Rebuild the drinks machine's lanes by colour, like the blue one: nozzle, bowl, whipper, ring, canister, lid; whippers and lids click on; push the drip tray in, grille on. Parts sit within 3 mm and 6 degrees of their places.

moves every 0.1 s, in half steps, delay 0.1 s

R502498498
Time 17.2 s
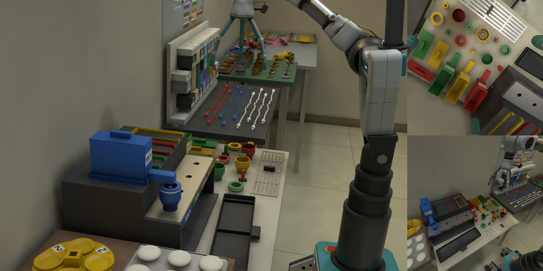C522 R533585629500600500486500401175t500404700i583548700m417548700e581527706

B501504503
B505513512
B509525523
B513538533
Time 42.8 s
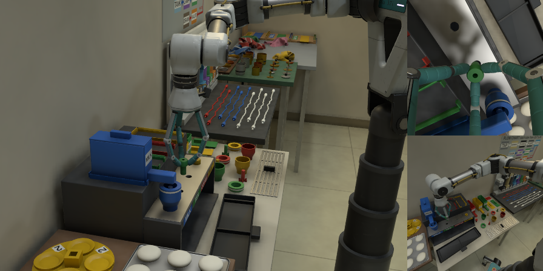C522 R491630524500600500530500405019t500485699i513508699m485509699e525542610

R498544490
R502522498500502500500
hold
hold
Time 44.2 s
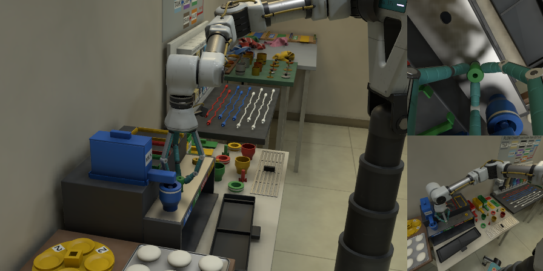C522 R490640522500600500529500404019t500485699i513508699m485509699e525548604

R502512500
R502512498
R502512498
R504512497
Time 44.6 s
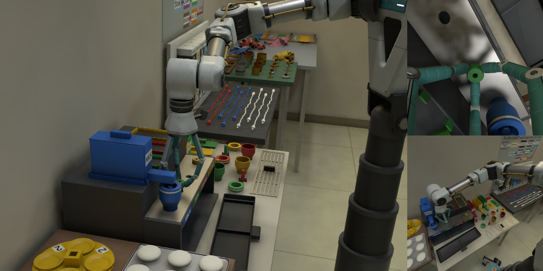C522 R490643522500600500529500404019t500485699i513508699m485509699e526550604

R502512500
R502514500
R502514500e502504498
R504512497e501504496
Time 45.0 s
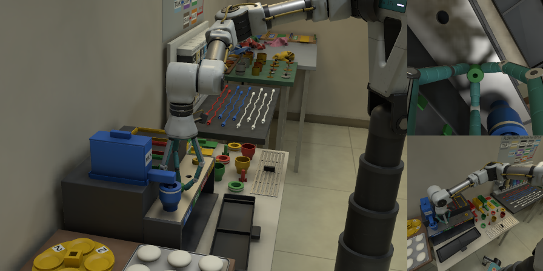C522 R490646522500600500529500404019t500485699i513508699m485509699e526551604

R504506497e499498496
Re500500498
hold
hold
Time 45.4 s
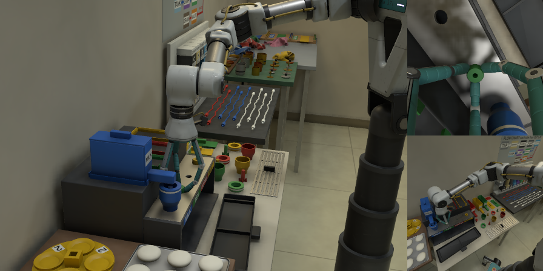C522 R490647522500600500529500404019t500484699i514508699m485509699e526551603

Rt500509497i488493495m513493495
Rt500501500i500500501m500500501
Rt500499500i501500500m499500500
Rt500499500i501501500m499501500
Rt500498499i502501499m499501499
Rt500498500i502501500m498501500
Rt500493500i508504500m494503500
Ri509505501
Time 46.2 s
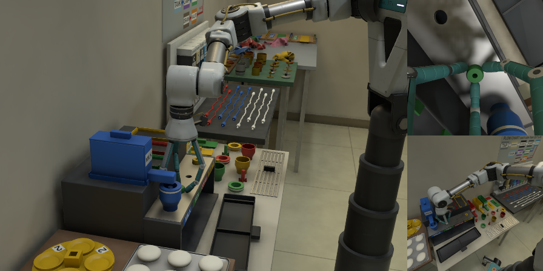C522 R490647522500600500529500404026t500481699i516509699m482510699e526551603

Ri509505501m494503501
Rt500498501i506504501m497502501
R502488500m499501501
R502466500500502500500
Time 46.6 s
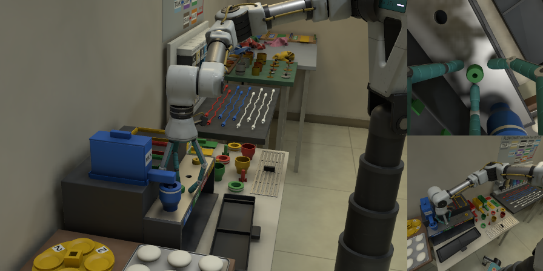C522 R490647522500600500529500404041t500474699i525514699m477513699e526551603

R506438511500506500500i499499500
R512412530500514500500i497498500m501499500
R521406557500518500500i496498500
R530416584500522500500
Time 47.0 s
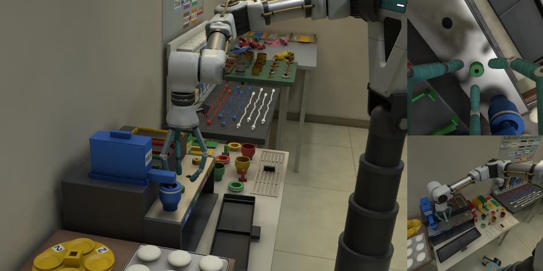C522 R491637524500600500525500403041t500474700i524514700m477513700e525547607

R536432603500522500500e514462613
R541452616502522500500e523468622
R544462622502522498500e532472622
R547472625502524498500
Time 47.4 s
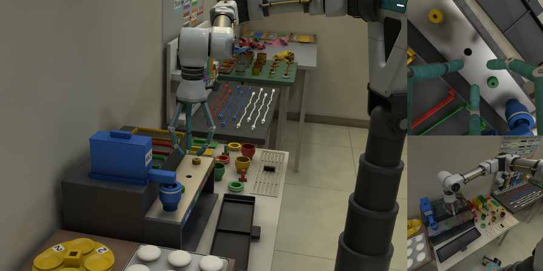C522 R496626542499600500512500401039t500474700i522513700m477513700e527541625

R545474626502524498500
R545474626502524500500
R544480624502522500500
R544490624500522500500
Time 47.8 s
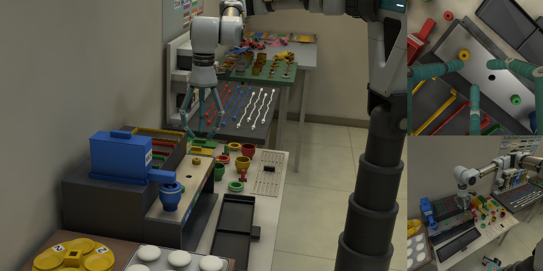C522 R504622563499600500498500400039t500474700i522513700m477513700e535538645

R543514618500522498500
R539544607500524498500
R532578583502524500500e556520560
R523606555502524500500e537532534
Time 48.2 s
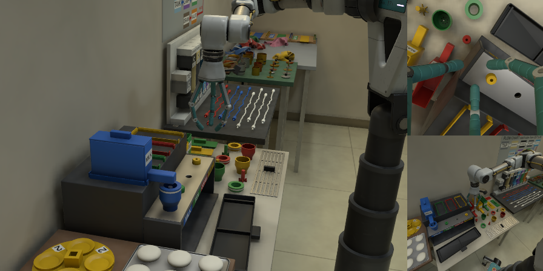C522 R510626582500600499485499401039t500474700i522513700m477513700e547538663

R514622530502522500500e518542509
R507630513502522500500e504552491
R505630503500522500500
R504630499500522502500
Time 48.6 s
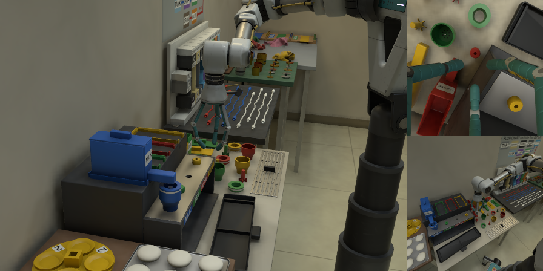C522 R512646588501600500472501404039t500474700i522513700m477513700e551544666

R504614499500520502500
R504592499500516502500
R502562500500512502500
R502534500
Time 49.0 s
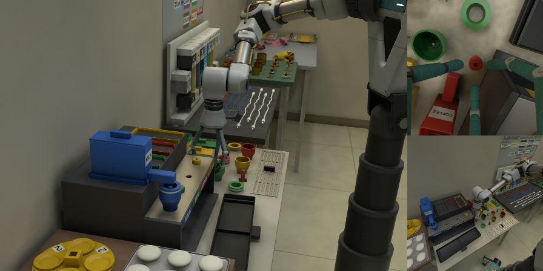C522 R512664588500600501462501407039t500474700i522513700m477513700e551554662

hold
hold
hold
hold
R504512497
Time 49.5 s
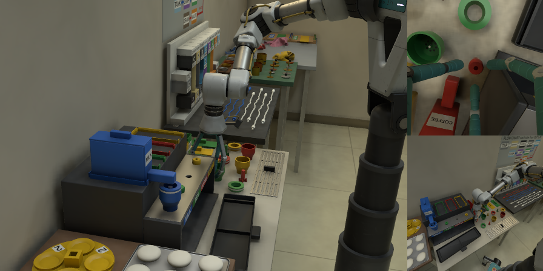C522 R512668588500600501460501408039t500474700i522513700m477513700e551556661

R503528495
R503536495
R501534496
R500522498
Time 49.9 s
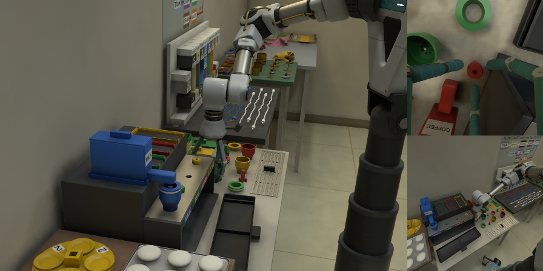C522 R512672588500600501460501408039t500474700i522513700m477513700e551558660

R502510500
hold
hold
hold
Rt500506500i495497500m506497500
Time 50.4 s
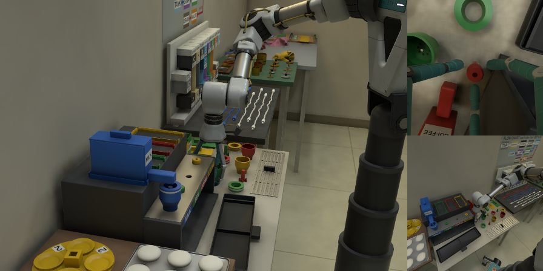C522 R512674588500600501460501408039t500474700i522513700m477513700e551559659

Rt500512500i490494500m511494500
Rt500504499i496497499m504498499
Rt500510497i488493496m512493496
Rt500516494i480488492m520489492
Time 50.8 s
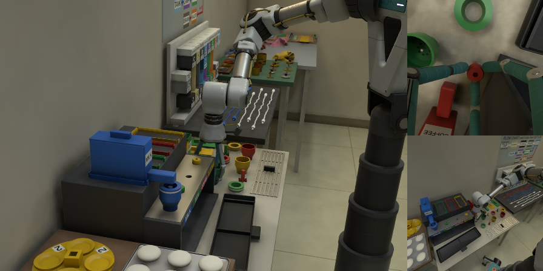C522 R512674588500600501460501408024t500481699i516509699m484509699e551559659

Rt500520493i475486490m525486490
hold
Rm523486490
Rt500517494
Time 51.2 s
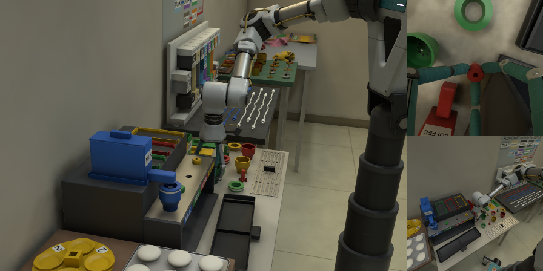C522 R512674588500600501460501408019t500485698i514508699m486509699e551559659

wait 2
R502472498e497482507
R502444498
R502408498
R502382500
